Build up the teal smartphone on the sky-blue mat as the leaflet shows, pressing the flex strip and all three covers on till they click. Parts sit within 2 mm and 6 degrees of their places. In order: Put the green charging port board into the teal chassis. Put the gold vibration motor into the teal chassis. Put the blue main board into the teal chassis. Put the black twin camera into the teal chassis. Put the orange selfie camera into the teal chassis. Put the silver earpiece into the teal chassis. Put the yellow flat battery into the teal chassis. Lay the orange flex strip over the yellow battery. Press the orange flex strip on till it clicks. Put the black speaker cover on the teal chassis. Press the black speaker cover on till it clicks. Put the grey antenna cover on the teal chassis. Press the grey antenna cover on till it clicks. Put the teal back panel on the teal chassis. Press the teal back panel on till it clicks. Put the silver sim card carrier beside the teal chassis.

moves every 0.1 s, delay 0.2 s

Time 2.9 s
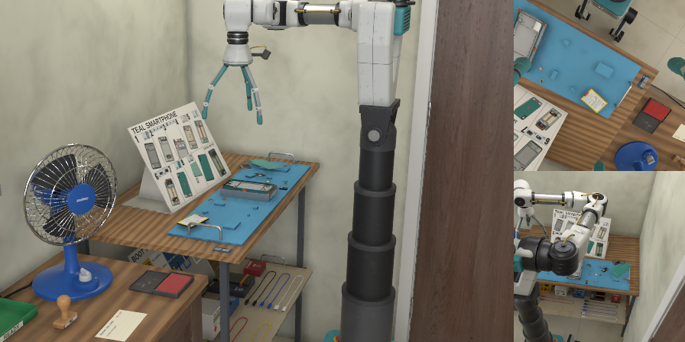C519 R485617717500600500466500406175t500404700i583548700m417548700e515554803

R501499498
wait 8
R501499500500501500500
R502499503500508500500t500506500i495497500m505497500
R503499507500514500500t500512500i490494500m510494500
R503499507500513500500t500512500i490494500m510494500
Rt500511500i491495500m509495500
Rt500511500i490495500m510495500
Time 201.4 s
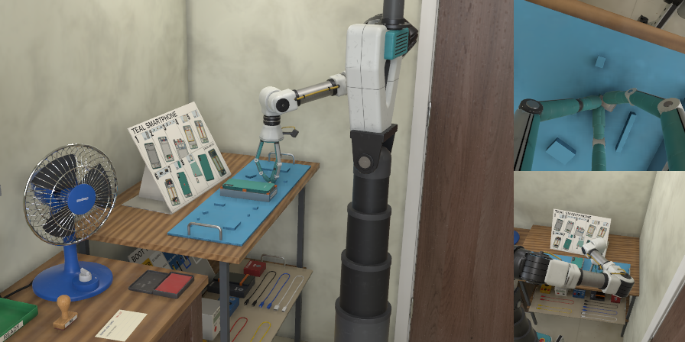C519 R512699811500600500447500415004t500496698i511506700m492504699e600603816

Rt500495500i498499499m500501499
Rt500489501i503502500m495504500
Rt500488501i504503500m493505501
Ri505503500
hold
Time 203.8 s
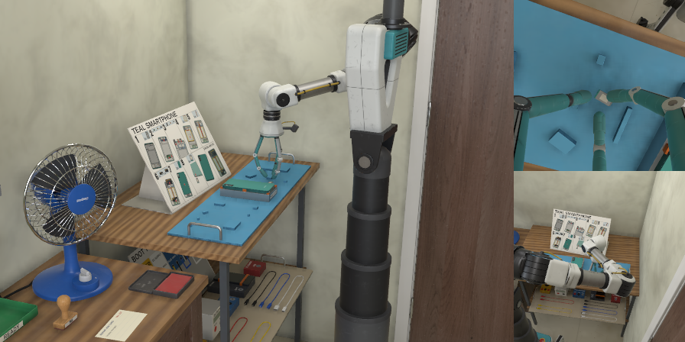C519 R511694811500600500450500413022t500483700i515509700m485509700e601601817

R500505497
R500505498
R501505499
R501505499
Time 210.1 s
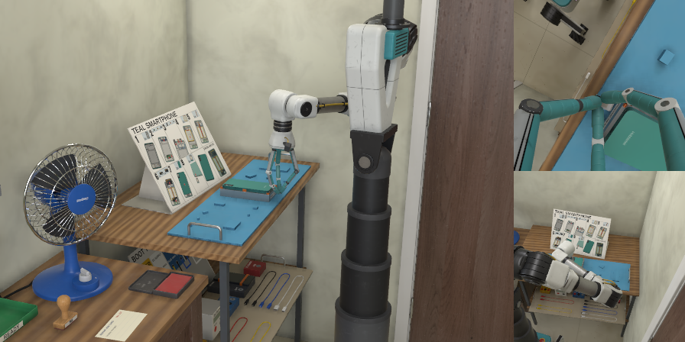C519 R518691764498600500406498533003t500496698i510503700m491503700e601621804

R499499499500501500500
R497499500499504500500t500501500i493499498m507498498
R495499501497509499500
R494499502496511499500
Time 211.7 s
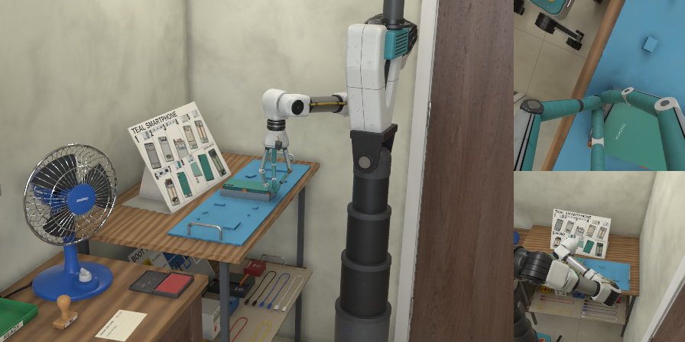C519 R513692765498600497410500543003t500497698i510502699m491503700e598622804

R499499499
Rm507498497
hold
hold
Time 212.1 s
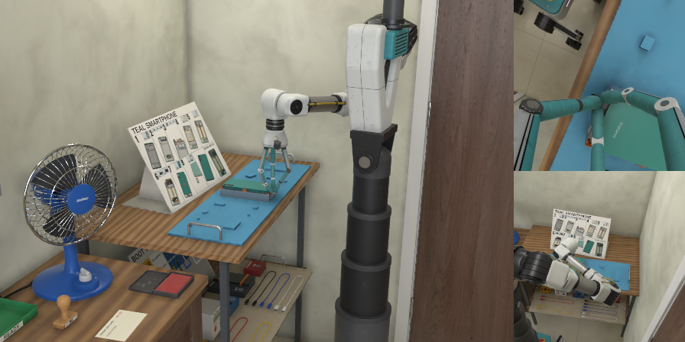C519 R513691766498600497410500543003t500496698i510502699m491502700e597622804

hold
hold
hold
hold
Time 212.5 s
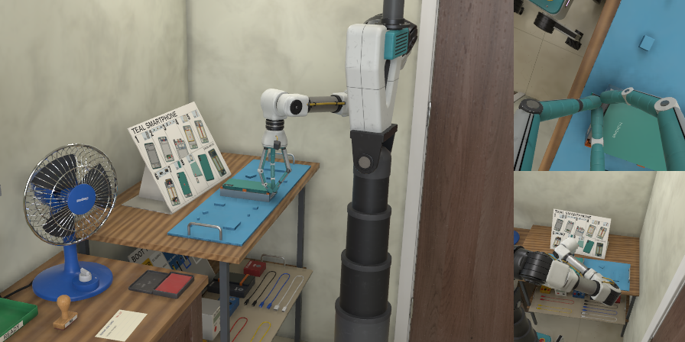C519 R512691766498600497410500543003t500496698i510502699m491502700e597622804

hold
hold
hold
hold
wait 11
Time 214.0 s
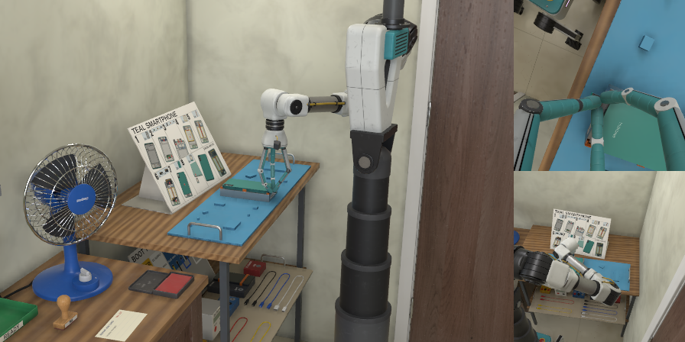C519 R512691766498600497410500543001t500496698i508503699m492502699e597622804

Rt500497501i500502500m501501500
Rt500498501m500501500
R500498499500501500500t500490501i505504500m495504500
R500496499500503500500t500486501i510507501m490506500
R500494498500505501500t500483500i516511500m486508500
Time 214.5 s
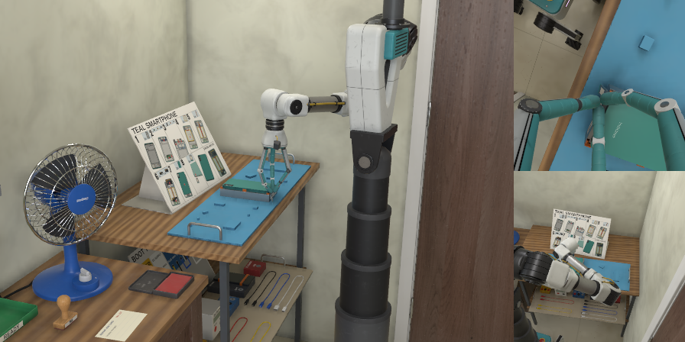C519 R512691766498600497410500543002t500494699i508503699m493503699e597622804

R500492497500508501500t500483500i521515500m485509500e503496503
R499492496499510501500t500486500i522515500m486509500
R499492496499511501500t500491500i508505500m488508500
R499493496499512501500i499499500
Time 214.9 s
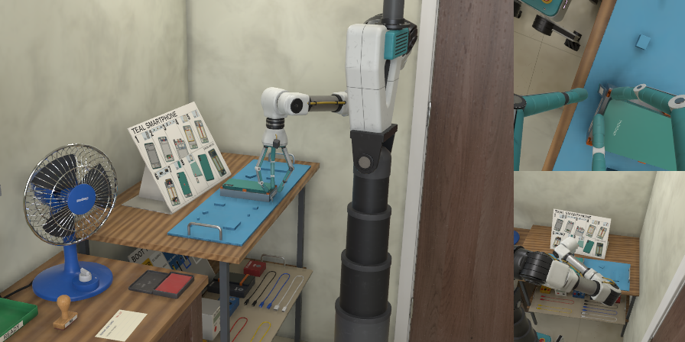C519 R512690765498600497412499547039t500474699i524514699m479511699e598622804

R500495495499514501500m499501500
R499496494499516501500m502499500
R499497494499519501500
R499497494499520501500
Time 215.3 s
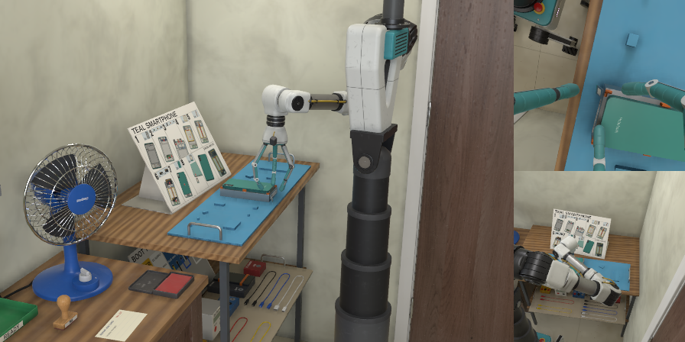C519 R512688764496600496419499559059t500466699i531518699m468519699e598623804

R499497494499521501500
R499498494499520501500
R499498493499519501500
R499498494499516501500
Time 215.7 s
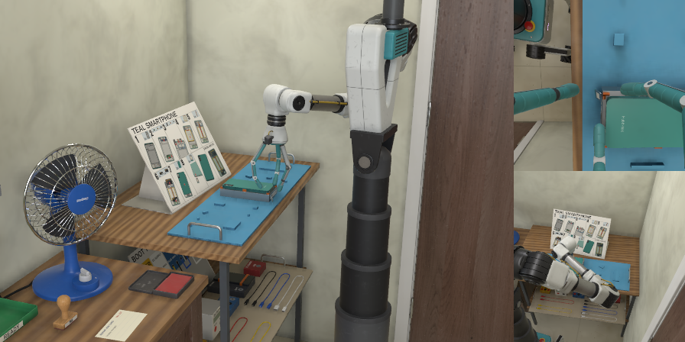C519 R511687763494600495435499576057t500465699i531518699m470517699e599625801

R499498495500512501500
R500499497500508501500
R500500497
R500502498
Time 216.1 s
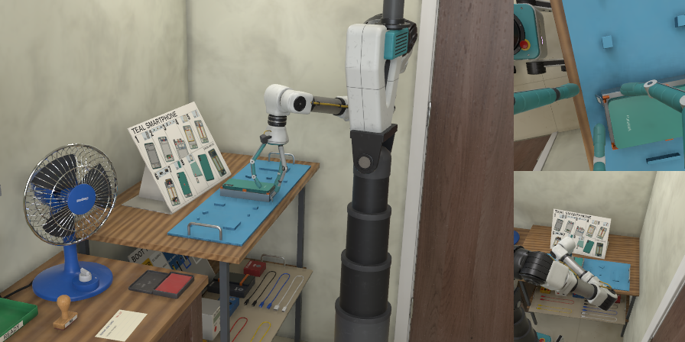C519 R511687761492600496450500587057t500465699i531518699m470517699e600628799

R500503498
R500504499
R499505498
R499507498
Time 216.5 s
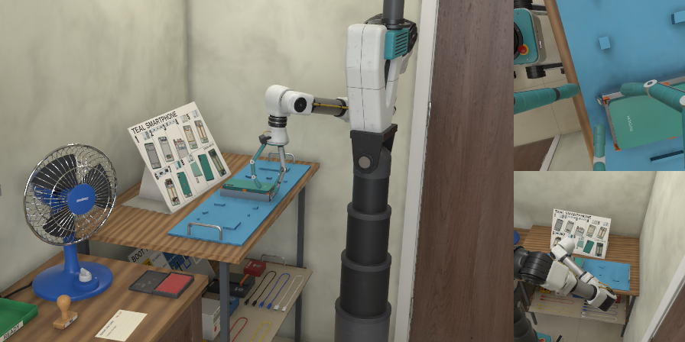C519 R510688761491600496454500589057t500465699i531518699m470517699e600629798

R499509498
R499511498
R498513498
R498514498
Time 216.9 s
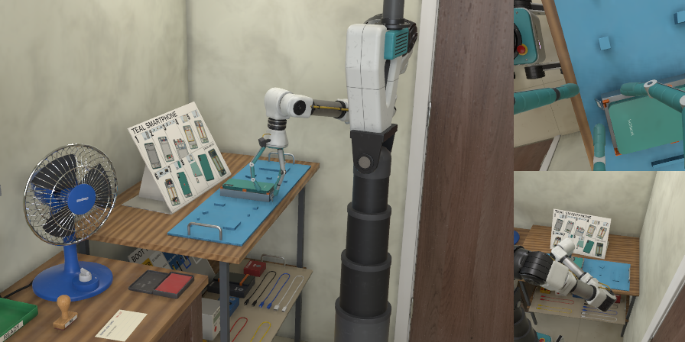C519 R510690761491600496453500589057t500465699i531518699m470517699e600629797

R498514498
R498512498
R498509498
R499505498
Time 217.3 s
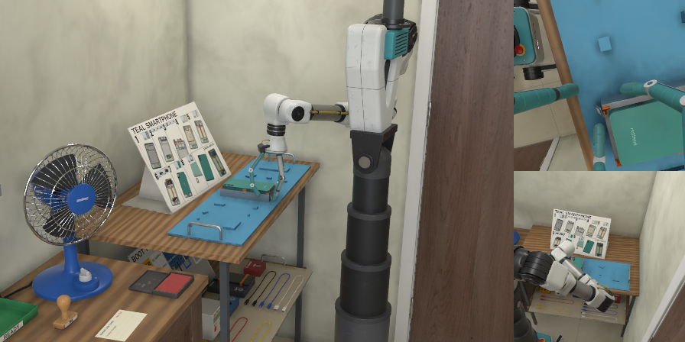C519 R509695761491600496454500589057t500465699i531518699m470517699e600631796

hold
hold
hold
R499500498
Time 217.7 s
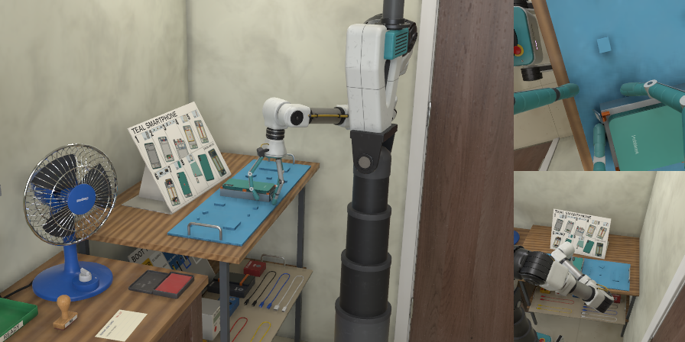C519 R509698760491600496454500589057t500465699i531518699m470517699e600631795

hold
R498500497
R498500496
R499500494
R499499494
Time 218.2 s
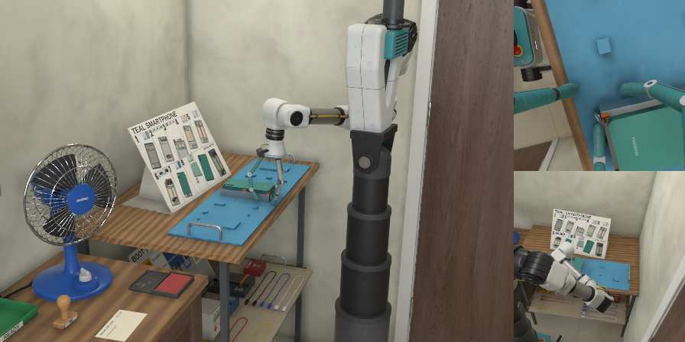C519 R508698760491600496453500589057t500465699i531518699m470517699e600632795

R500499493
R500499492
R501499491
R501499491
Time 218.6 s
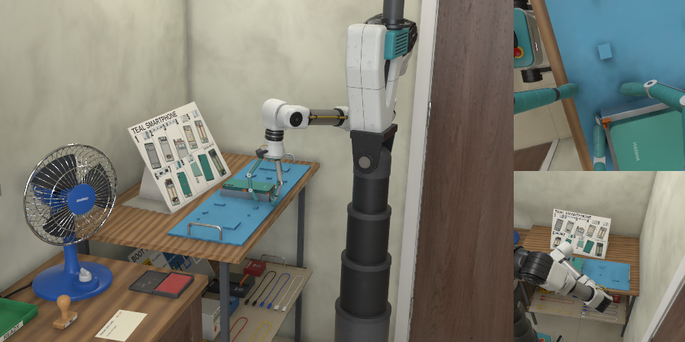C519 R508698758491600496454500589057t500465699i531518699m470518699e599633794

R500499491
R500499491
R499499491
R500499492
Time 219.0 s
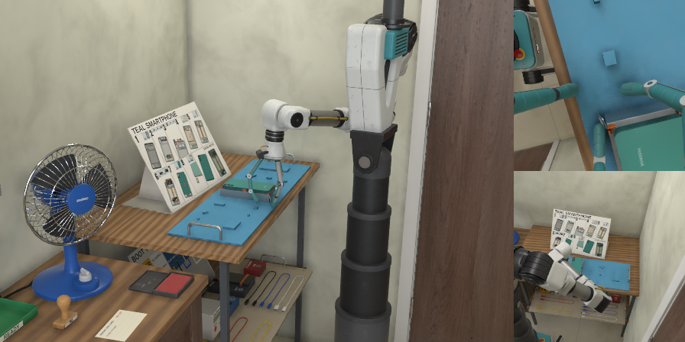C519 R508698756491600496453500589057t500465699i531518699m470518699e598634793

R500499494
R500499495
hold
hold
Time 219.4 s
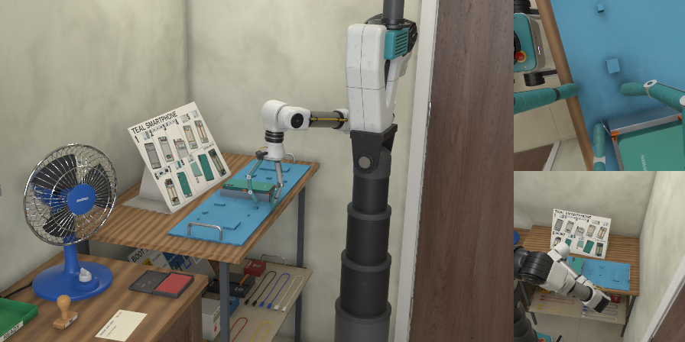C519 R508698754491600496454500589057t500465699i531518699m470518699e598635792

hold
hold
R501499499t500505500i496497500m504497500
R502498498501502499500t500511500i491495500m509495500
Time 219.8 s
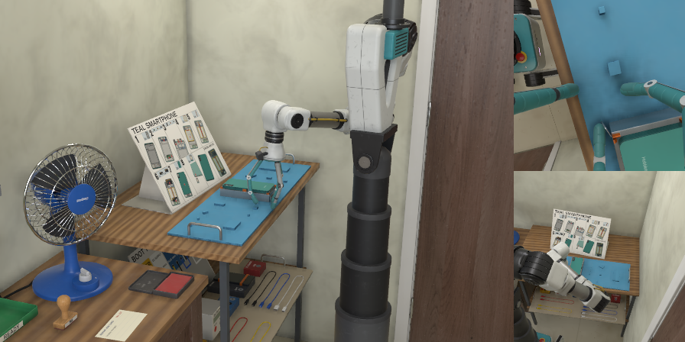C519 R508698753491600496454500589057t500465699i531518699m470518699e598635792

R504498498502503498500t500512500i490494500m510494500
R504497498502504497500t500512500i490494500m510494500
R502497499503505497500t500511500i490494500m510494500
R501497500503506496500t500505500i492495500m504498500
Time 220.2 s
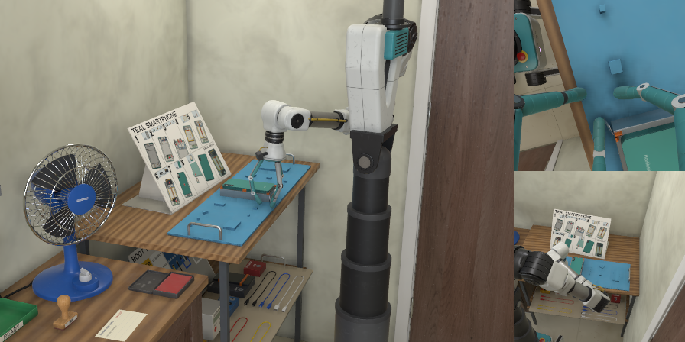C519 R509698753492600497455499589035t500477699i521512699m479512699e597635791

R500497500504507495500t500503500i496498500m504498500
R500497500504508495500t500502499m502499499
R500497500505509494500t500507498i494497498m508495498
R500497500505509494500t500501500i499500500m501500500e485503495
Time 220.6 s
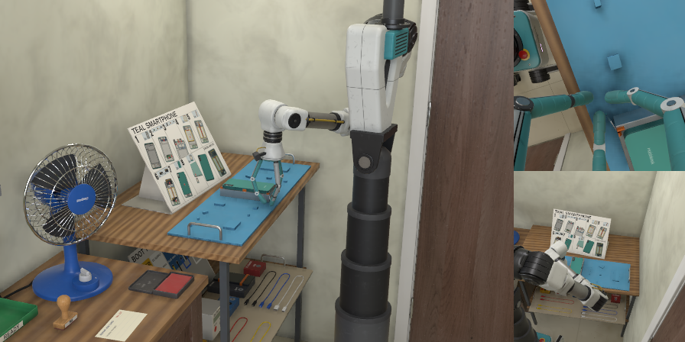C519 R509697754497600501462498592017t500485699i513507699m486508699e595637789

R500498500505509494500t500503499i495497498m504498499e483501498
R499497500505509494500t500497501i502501501m497501501e483498501
R500498500505508495500m498501501e485496503
R500498501504507496500e487495504
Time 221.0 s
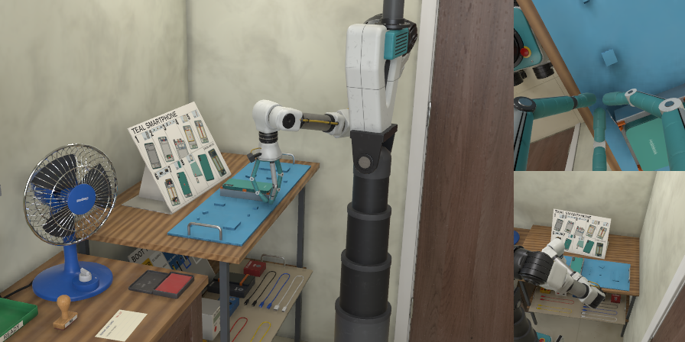C519 R510697754504600506471495596008t500490698i509505698m491506698e589638787

R501499501503506497500e490494506
R501498502502504498500e493493508
R501498503e496491510
R501499503501501499500e498489512
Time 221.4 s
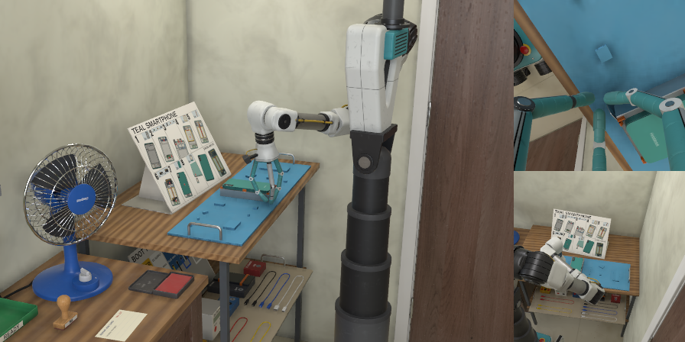C519 R510696755509599510479492597014t500487699i511507699m488507699e584637788

R501499504e499488513
R501499504e500488513
R501499505e500488513
R501499504e501489512
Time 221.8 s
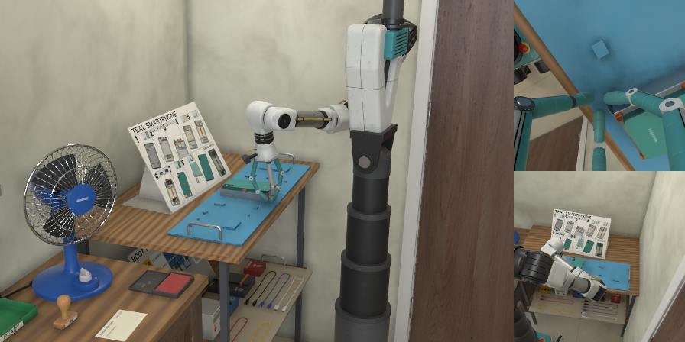C519 R510696757510599511480491598014t500487699i511507699m488507699e583634791

R501499503e501492510
hold
R501499500
hold
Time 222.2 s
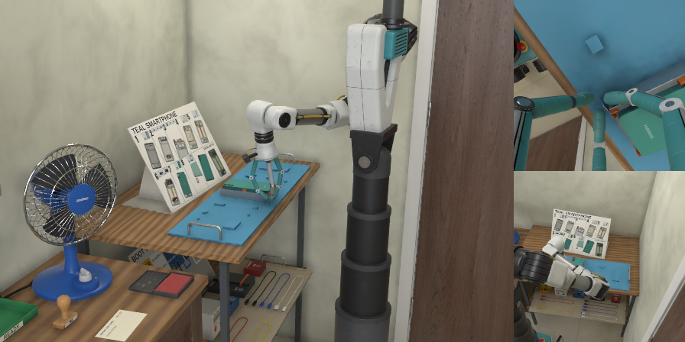C519 R510696759510599511480491598014t500487699i511507699m488507699e582631795

hold
Rt500504500i497498500m504498500
hold
Rt500504500i497498500m504498500
Rt500504500i497498500m504498500
Rt500504500i497498500m504498500
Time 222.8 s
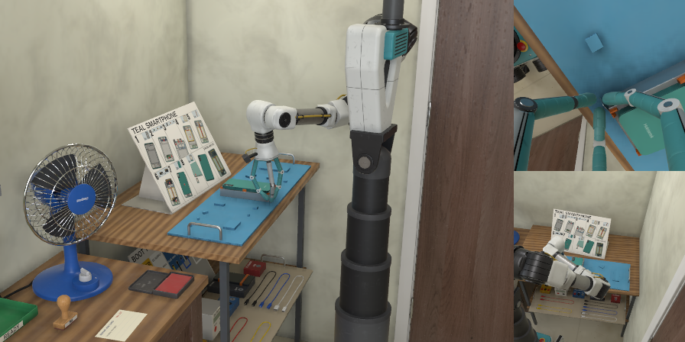C519 R510696759511599511480491598008t500490699i509505699m491505699e582630795

Rt500504500i497498500m504498500
Rt500504500i500501500m500499500
Rt500503498i496498498m505497497
Rt500503498i495497498
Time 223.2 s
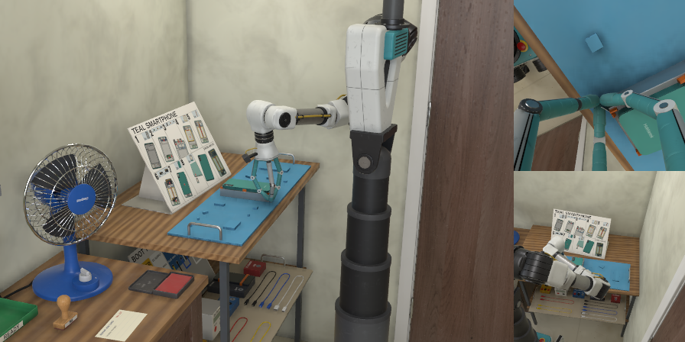C519 R510696759511599511480491598001t500494699i507504699m494504700e582630795

Rt500502499i493496498m507497498
Rm505499499
Ri494497498m506499499
hold
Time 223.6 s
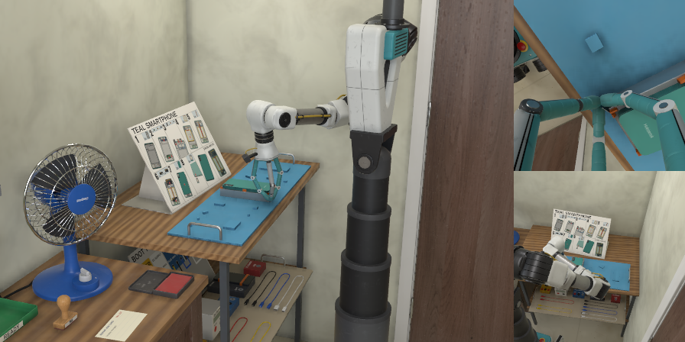C519 R510696759511599511480491598000t500496698i506503699m495502699e582630795

hold
R500499498
R500498496
R500498493e499498502
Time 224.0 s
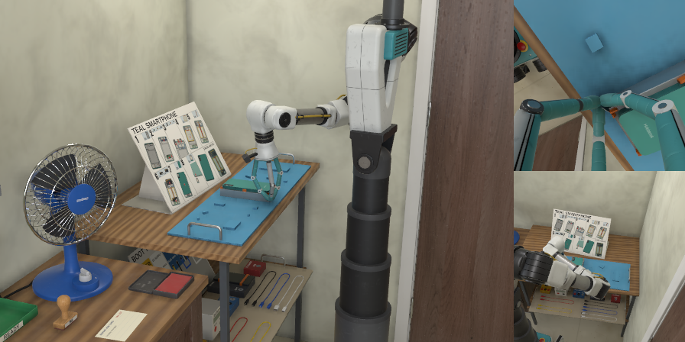C519 R510696759511599511480491598000t500496699i506503699m495502699e582630795

R499498491e496496503
R498498489e493495504
R497498487e492495503
R497499486m507500498e492498500
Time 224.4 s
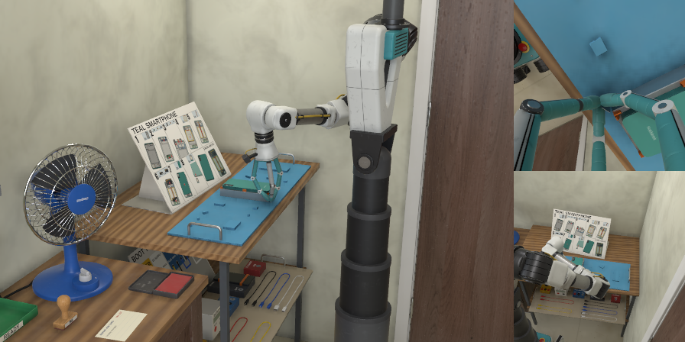C519 R510696757511599511480491598000t500496699i506503699m495502699e581630795

R496499486e493500498
R496500488e493499499
R496499489i495496498e492497501
R497500492e492494504
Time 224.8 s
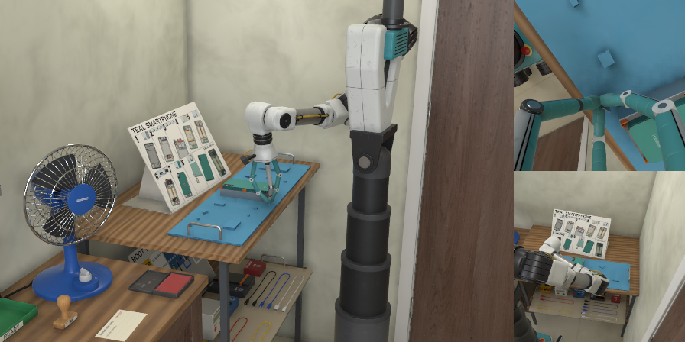C519 R509696753510599511480491598000t500496699i506503699m495502699e578629795

R497500494t500501500i496498499m505500499e493493505
R496499497i498500500m501500500e495494505
R496499498t500499500i500501500m499500500
R495499498t500498500i501501500m499500500
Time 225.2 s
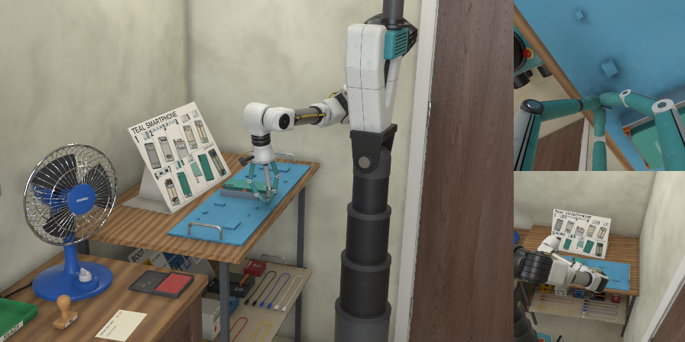C519 R508696751511599511480491598000t500496699i507502700m496503700e574628795

R495499498t500497500i501502500m498501500
R495499498t500497500i502502500m498501500
R495499498t500494500i504503500m495503500
R495499498t500490500i507504499m492505499
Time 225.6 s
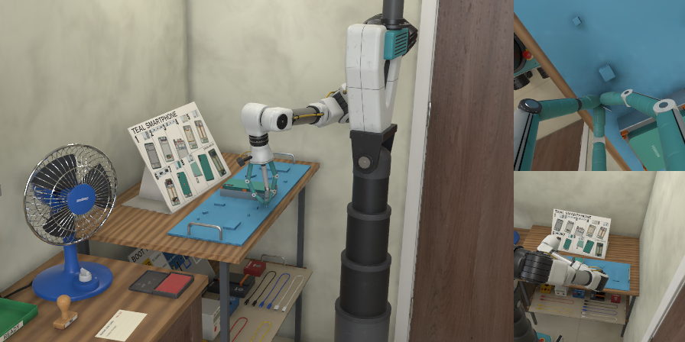C519 R506696750511599511480491598002t500494699i508504700m493503700e573628795

R495499498i506504500m493504500
R496499498
R496499498
hold
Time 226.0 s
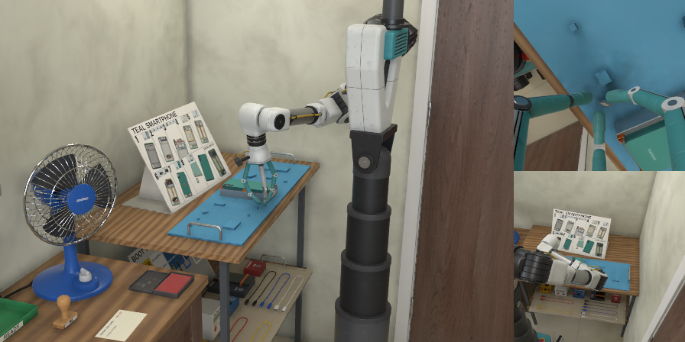C519 R504696750511599511480491598020t500484699i515508699m486508700e571628794

hold
Rt500499501
hold
hold
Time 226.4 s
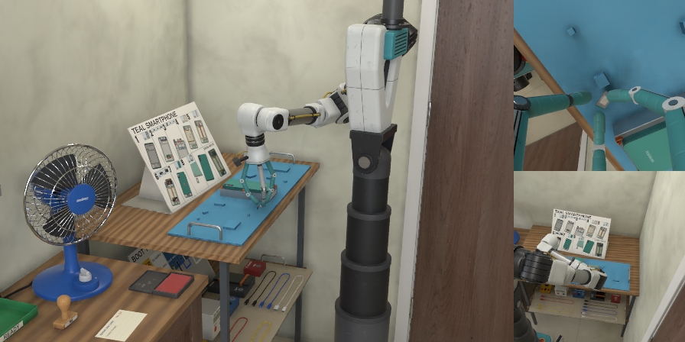C519 R503696750511599511480491598022t500482700i515509700m485508700e570628794

hold
R501494499499495500500
R501489500498488500500
R501487501496476499500
R502489502494464499500
R502493502493451499500
R503496503492442500500e507473524
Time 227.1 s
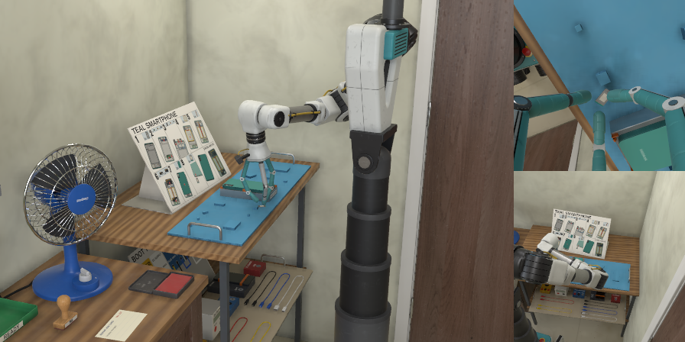C519 R503694750510599510468493595022t500482700i515509700m485508700e570626796

R503497504492436500500e508472525
R503498504492435501500e509472524
R503499504493438501500e510475521
R503499503494445502500
